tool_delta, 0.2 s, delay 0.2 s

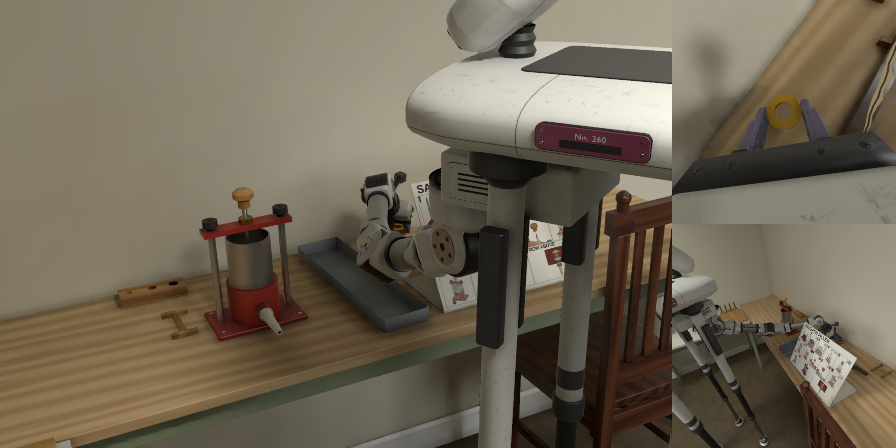R 120 837 2001, 23 74 63, 94 1 -34, 45. Base. Camera 894, -2 38 93, 100 5 0

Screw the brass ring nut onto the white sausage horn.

R483489467502504521489
